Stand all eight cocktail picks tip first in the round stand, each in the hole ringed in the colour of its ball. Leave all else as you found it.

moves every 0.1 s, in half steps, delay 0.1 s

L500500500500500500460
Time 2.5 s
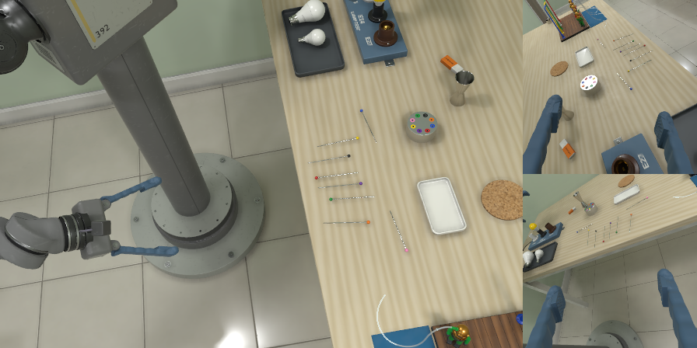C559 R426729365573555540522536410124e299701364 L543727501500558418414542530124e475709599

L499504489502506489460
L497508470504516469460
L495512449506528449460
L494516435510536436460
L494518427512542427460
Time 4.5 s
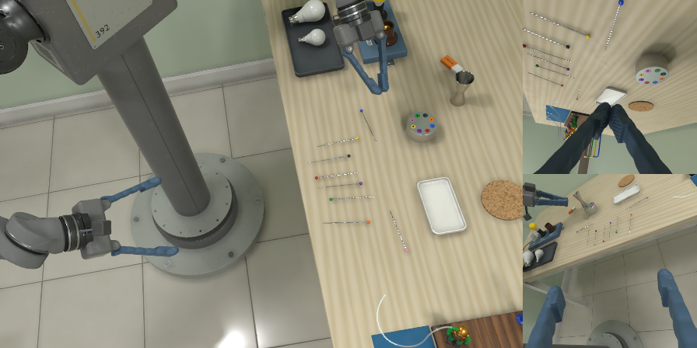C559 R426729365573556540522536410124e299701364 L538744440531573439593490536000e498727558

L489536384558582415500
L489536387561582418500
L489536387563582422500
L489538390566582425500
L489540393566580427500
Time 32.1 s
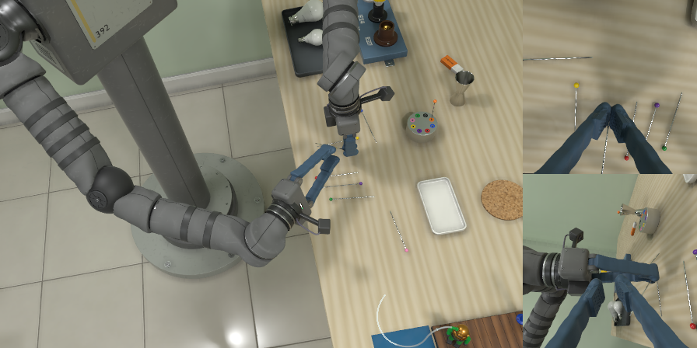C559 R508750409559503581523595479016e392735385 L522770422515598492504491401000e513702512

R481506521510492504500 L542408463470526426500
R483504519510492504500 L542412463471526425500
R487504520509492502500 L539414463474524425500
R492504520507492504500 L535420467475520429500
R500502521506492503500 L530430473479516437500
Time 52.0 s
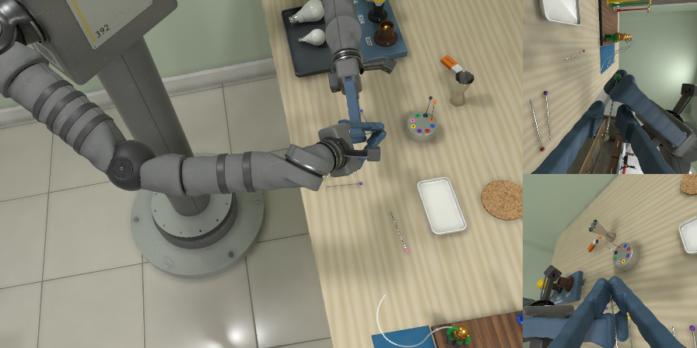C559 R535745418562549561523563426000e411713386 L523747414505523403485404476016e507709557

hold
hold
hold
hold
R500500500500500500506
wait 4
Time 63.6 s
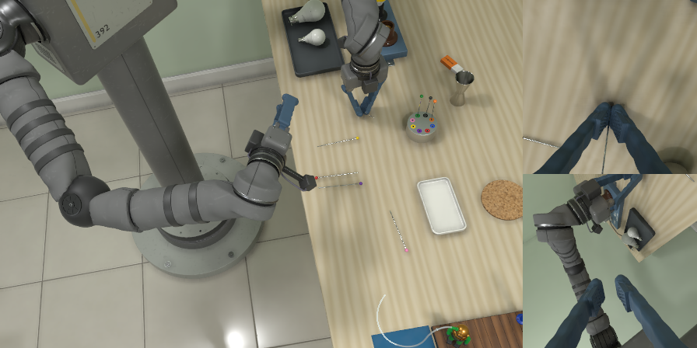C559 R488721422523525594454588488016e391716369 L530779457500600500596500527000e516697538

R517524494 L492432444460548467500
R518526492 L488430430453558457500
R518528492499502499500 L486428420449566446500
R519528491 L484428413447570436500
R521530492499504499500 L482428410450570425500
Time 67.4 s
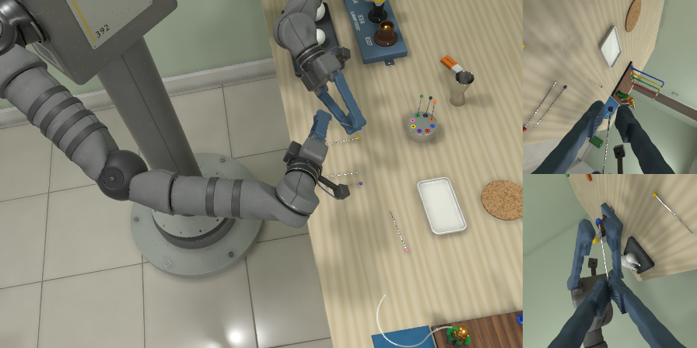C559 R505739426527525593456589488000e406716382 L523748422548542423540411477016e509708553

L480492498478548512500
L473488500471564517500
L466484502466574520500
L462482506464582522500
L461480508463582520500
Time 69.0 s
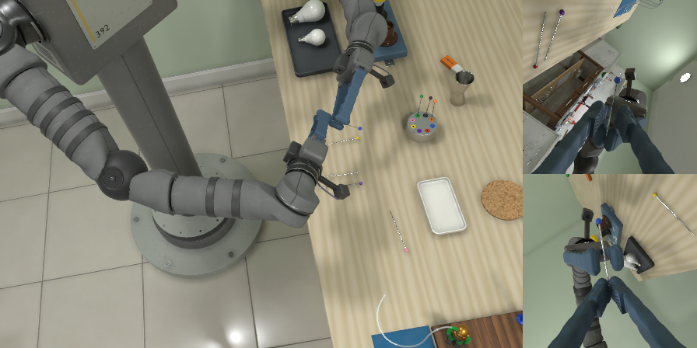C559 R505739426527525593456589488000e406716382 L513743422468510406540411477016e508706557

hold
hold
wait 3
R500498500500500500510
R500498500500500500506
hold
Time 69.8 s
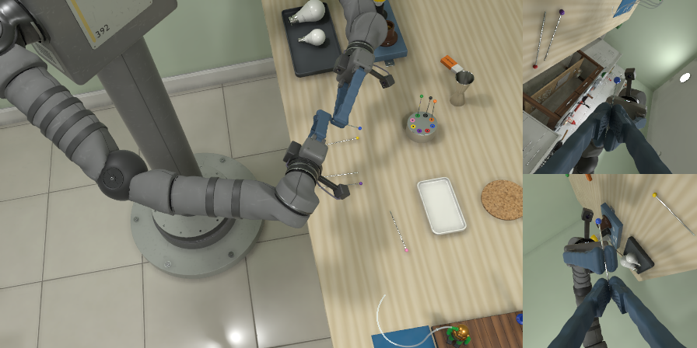C559 R505739426527525593456589488000e406716382 L513743422468510406540411477000e508706557

R500500500
hold
hold
R494498495
R479488481
R470482470499502499500 L504500501500496497500
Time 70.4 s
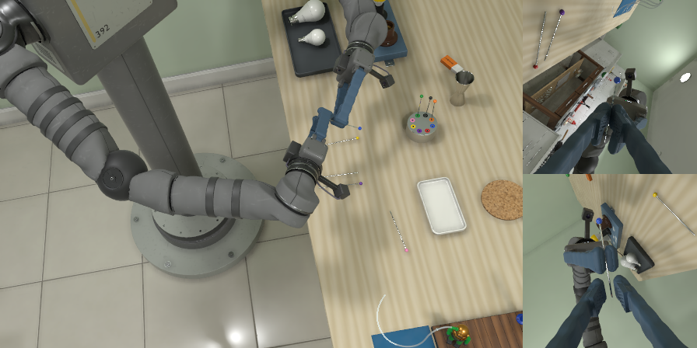C559 R505739426527525593456589488012e405716381 L513743422468510406540411477000e508706557

R482484470494504497500 L513502506498486482500
R502492477488508495500 L525504512497474465500
R522502488484510491500e493504496 L536506517498462449500
R535508491481514491500 L542506519500454441500
R542516492478516488500 L546506520502450432500
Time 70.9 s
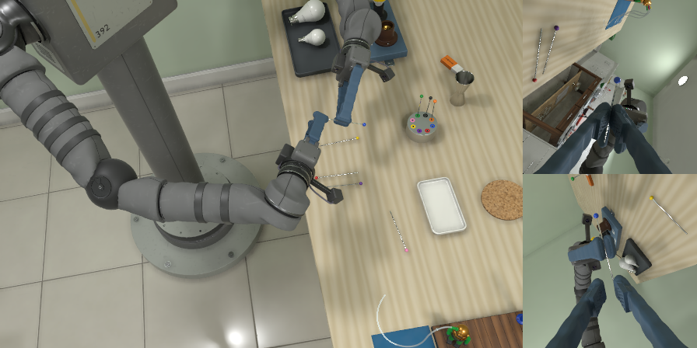C559 R504737421531530590458589485012e401716377 L517744424483513402526405482000e505708564

R548518495475516488500 L549508523508446426500
R552524496474518487500 L555508526515444421500
R557526497473518489500 L558506526523440418500
R561530498471518487500 L561506528530438416500
R564534498470518489500 L562504527537438418500
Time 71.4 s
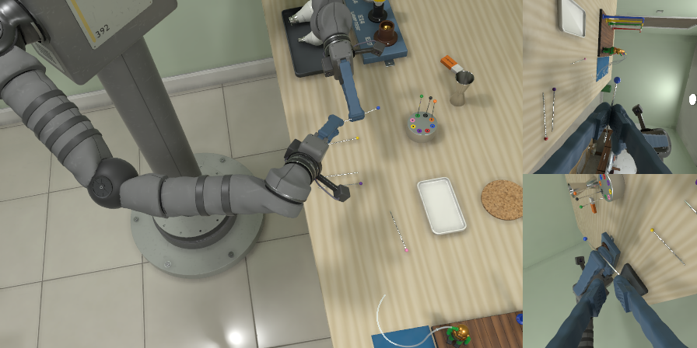C559 R512740420542540582462589476012e402717378 L525745427520519404489403479000e497718571

R566534498468518487500 L561504528544438421500
R568536497467520489500 L559504527550438424500
R569538498467520489500 L558506526557438428500
R568540500467520489500 L557508527562438435500
R568540500467518489500 L555508526565440443500
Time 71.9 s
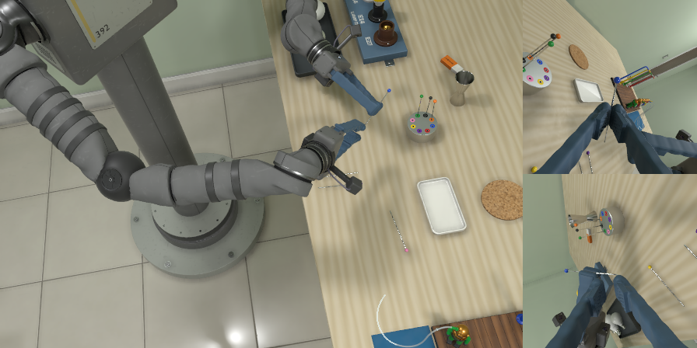C559 R526748420555552565465585461012e407716383 L538747433569521430458433438000e493732560

R568540500466518490500 L554510524567442450500
R566540498466516490500 L552510520567446459500
R565540500467516492500 L549512517566450466500
R559542500467516492500 L547512516562454473500
R558540499469516493500 L553516510553460480500
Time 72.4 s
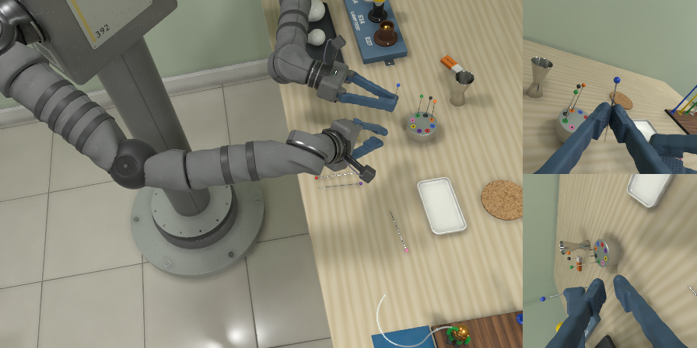C559 R537755420563560549466578448012e412715388 L547749437592518465470475408000e489742543

R554538500470514494500 L575524501536472487500e509498427
R551536500471512496500 L596532493
R547536499474512496500 L606536488
R540532498479510497500 L596534487
R525522499 L569530490
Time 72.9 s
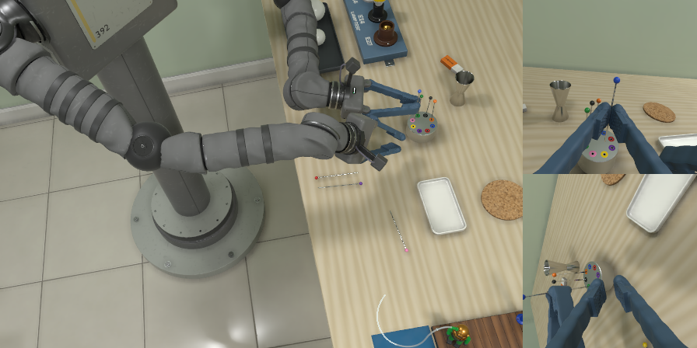C559 R548763420570565529464568436012e420712399 L564754438598515487487501401000e492741528

R514512499 L544524494
L522516496
R503502500497502500500
hold
hold
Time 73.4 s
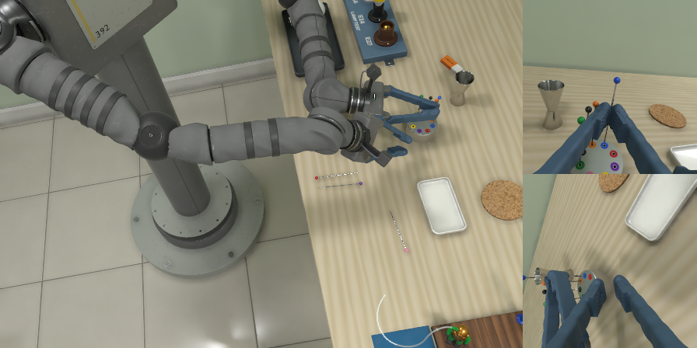C559 R551765420571566525462565434012e422712401 L571758437598515487486500401000e493740527

R500500500
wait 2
L499502499
L499506499
L499510499
L497512500
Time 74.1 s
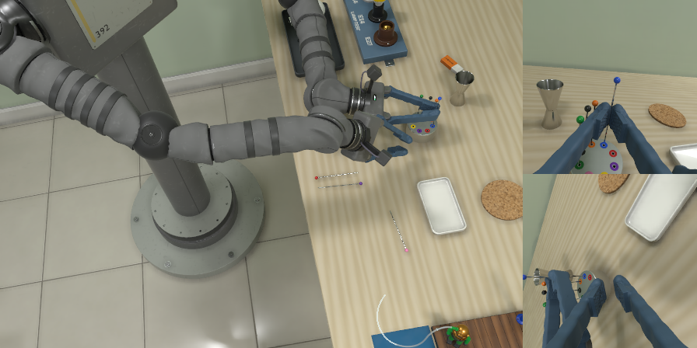C559 R551765420571566524462565434012e422712401 L571758436598515486486500401000e493740527

L499512501
L500512500
L500508500
hold
hold
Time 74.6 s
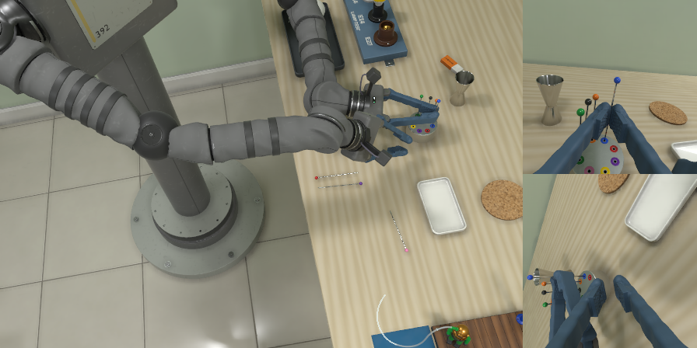C559 R551765420571566524462565434012e422712401 L571760436598515486486500401000e493740527

hold
L500516500
L500532500
L500540500
L500536500
L500524500
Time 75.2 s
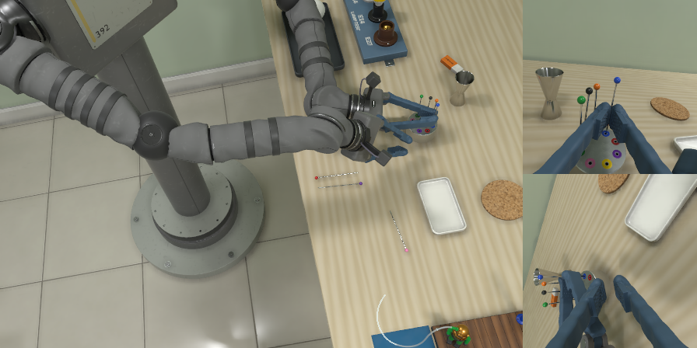C559 R551765420571566524462565434012e422712401 L571764436598515487486500401000e492741526

hold
hold
hold
hold
R491498498493496505495 L500500500499500501510
R480496495489492509500
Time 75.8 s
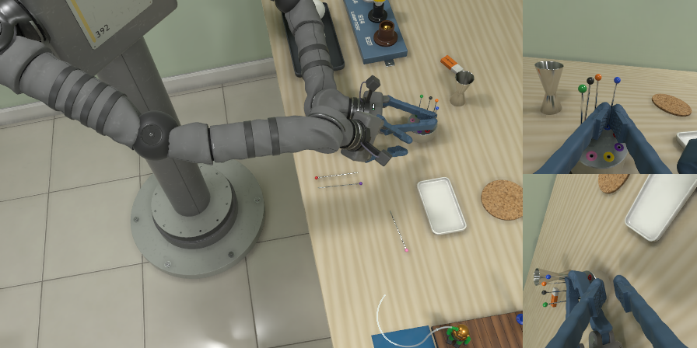C559 R551765420571566524462565434012e422712401 L571767436598515487486500401000e491742526

R471494493482486514500
R464494492480484517500
R461494492477482520500 L500500500500500500505
R457498491474480522500 L499500501500500500493
R454498488473478524500 L487498502
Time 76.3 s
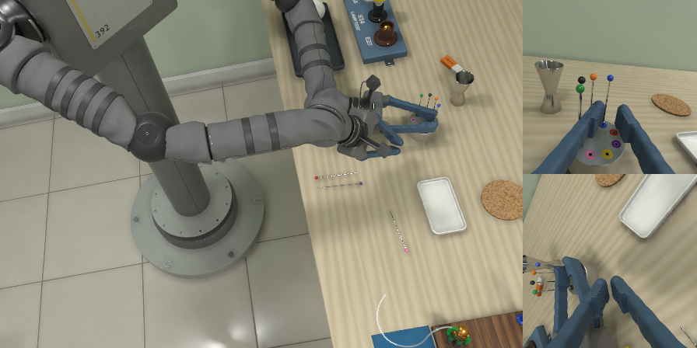C559 R544764419561576521463551422004e422706397 L571767436598516486486500401016e491742526

R451500488473476524500 L475496504
R448500488474474525500 L452488508
R448502488474472528500 L432478509
R446504488474472528500 L413470513
R446506488476470529500 L400464512499502499500e473524527
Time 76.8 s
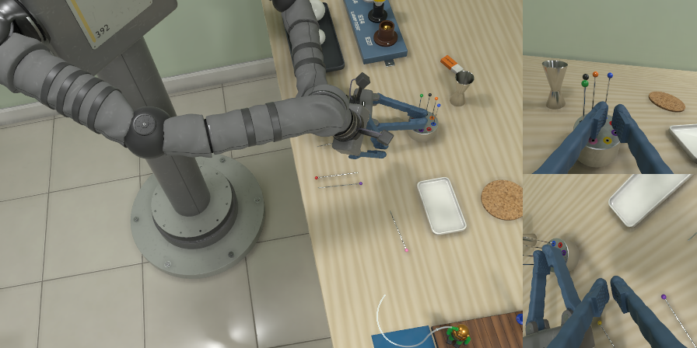C559 R535764417545588515471530409004e423699395 L562764438598516486486499401007e488745529

R446508488476470529500 L387462508489512501500e477518546
R446510488477470531500 L377460499475526501500
R447512490479470529500 L364460492459540506500
R448514488480470531500 L351462486451552509500
R450518490483470531500 L342464481444560514500
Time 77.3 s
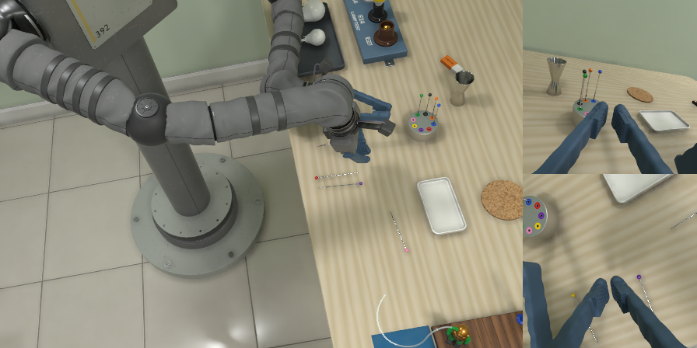C559 R525766414525596508486512402004e426692398 L538757437593514467470483406007e485746542

R453520490484472529500 L336464481441566520500
R454524488486474528500 L336468478443568524500e512454600
R456526489488476525500 L340470479448568528500e514448589
R460530493490476523500 L352472482455562529500e515450573
R466532493491480522500 L370476485462556527500
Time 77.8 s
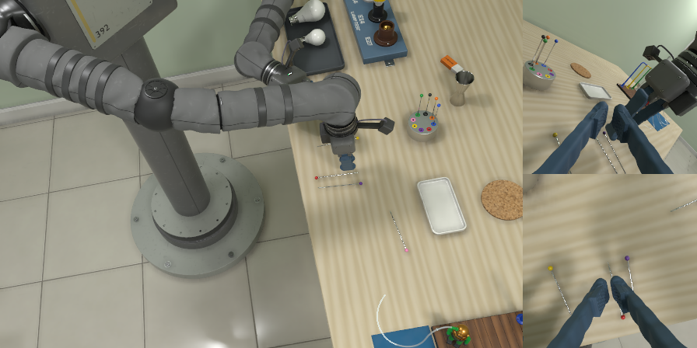C559 R517770412508600503501503400004e429691403 L511751434573508432444450434007e486741557

R474526496494486516500 L407484489474540520500
L446492494
hold
hold
hold
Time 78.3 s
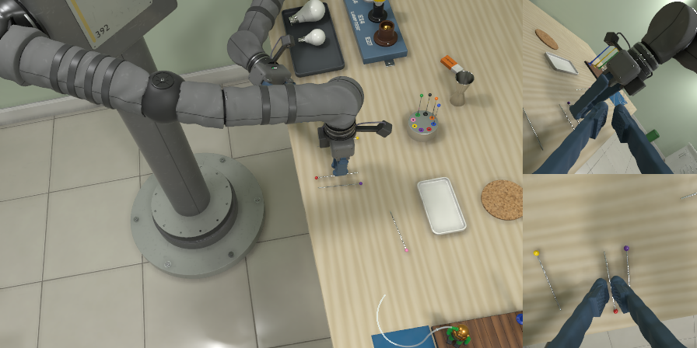C559 R513774412500600500509500400004e431692409 L496748432556504417438436455007e487736565

L500500500500502500500
hold
hold
R473508497500498500500 L500500500500500500509
R443516494
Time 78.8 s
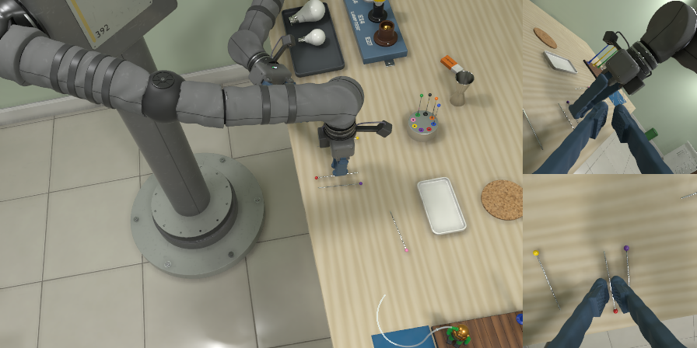C559 R513774412500600500508500400004e431692409 L496748432555504417437436455007e487735565

R425524491
R432524495
R450526498
R470526500
R482524499
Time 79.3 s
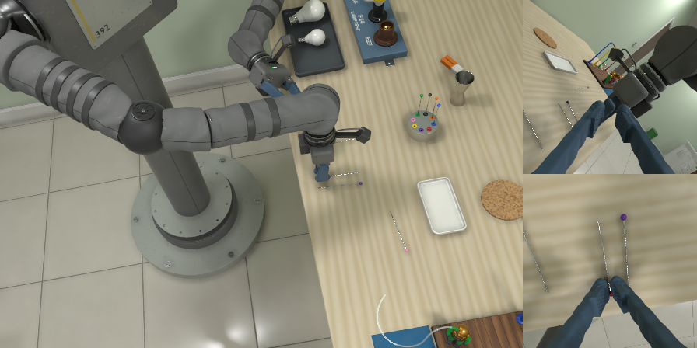C559 R502778411500600499509499400004e423693392 L496748432555504417437436455016e487735565

R487516499
R489508498
R490508499501500501497
hold
hold
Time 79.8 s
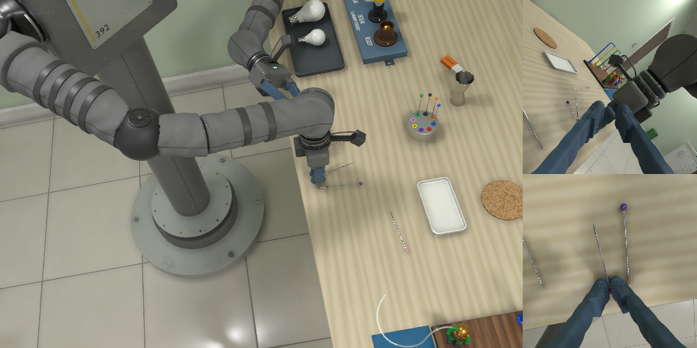C559 R500780410500600500509500400003e421694390 L496748432555504417438436455016e487735565

hold
hold
hold
R499496499 L503500497499500501500
R500482500501504499500 L505502494
R504468504510520495500 L508502491496500502500
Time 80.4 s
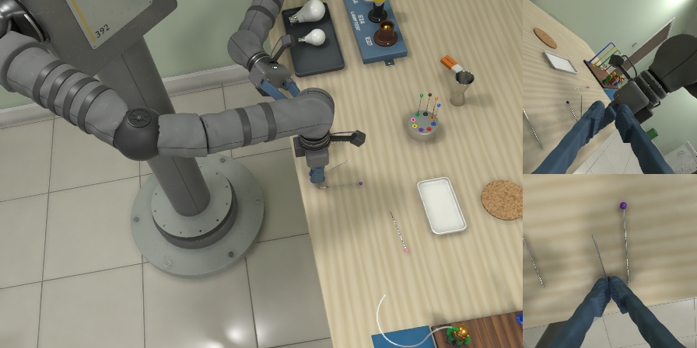C559 R500780410500600500509500400000e421693389 L497748432556504417438436455016e487735565

R513454509522538490500e476504467 L508502491
R519448515535556488500 L509502490496500502500
R523446516545570489500 L509502490
R525444520553580492500 L511504488496500502500
R529444521561586496500 L509504487496498502500
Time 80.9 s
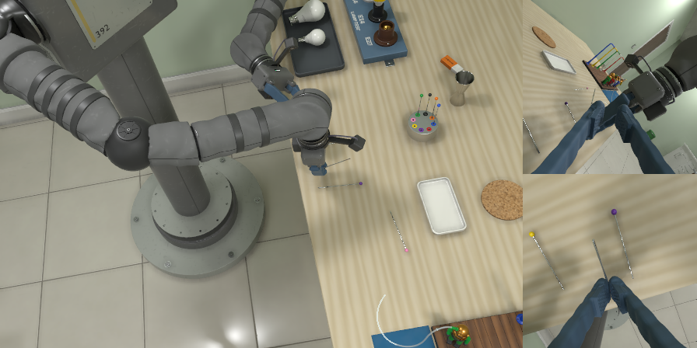C559 R502771413508598517481518404000e416696382 L498749430555503417438434457016e487736563

R531444523567590501500 L509504487496498502500
R532442521574590508500 L509504487496498502500
R532442524581590514500 L511504488496500502500
R534442522586588521500 L512504487496500502500
R534442522591582528500 L512502487496500502500
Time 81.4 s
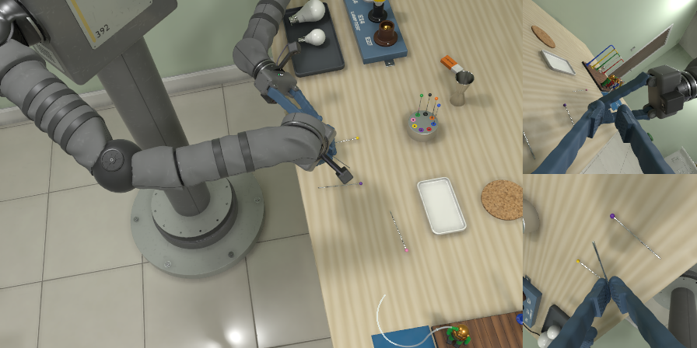C559 R507761417523586546436549440000e409703378 L500750428556501417439433458016e487738562

R534442522594578534500 L512504487496498502500
R534442522597570539500 L512502487496498502500
R532444521598562543500 L513502485496500502500
R531446520599552546500 L515502487496500502500
R529448518597544548500 L515502487496500502500
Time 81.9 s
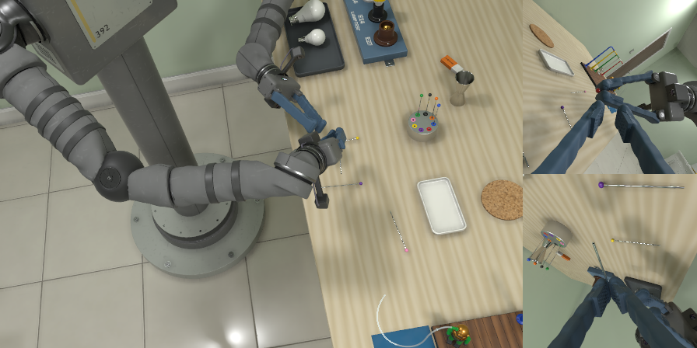C559 R514750421538555574412545512000e406714380 L502750425557500417440431459016e486739559

R528450517593534549500 L512502487496500502500
R525454517589526548500 L515500487496498502500
R523456516581518544500 L515500487496498502500
R520462513570512539500 L518496486
R515472508551508527500 L533488479
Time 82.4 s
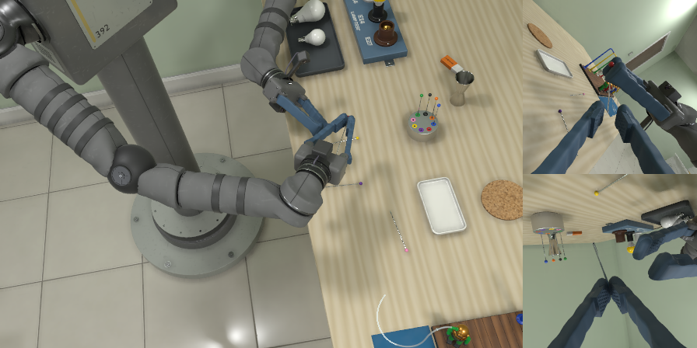C559 R519741425545519587412496547000e409720388 L505750423557498418441429461016e486740557

R509484505 L549476469
L554472468e531480474
L547474472
L532484483
hold
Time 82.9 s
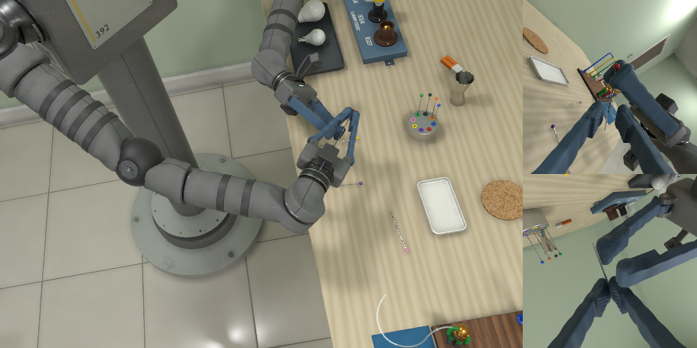C559 R521737426547505588415475546000e411721392 L514746418557497418441429462016e491738552

hold
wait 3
L500500500500500500484
hold
hold
hold
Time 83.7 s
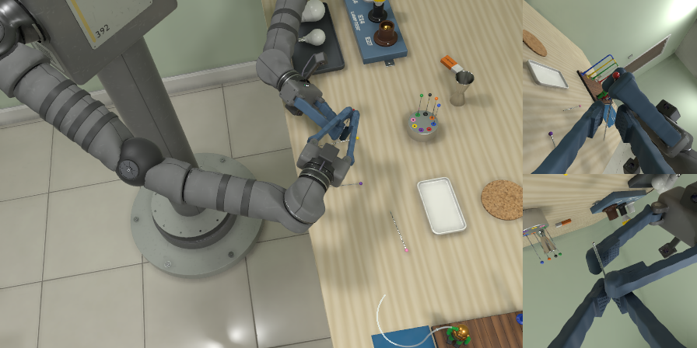C559 R521737426547505588415475546000e411721392 L515746417557497418441429461016e491737552

hold
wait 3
R500502500500500500506
hold
hold
L500498500
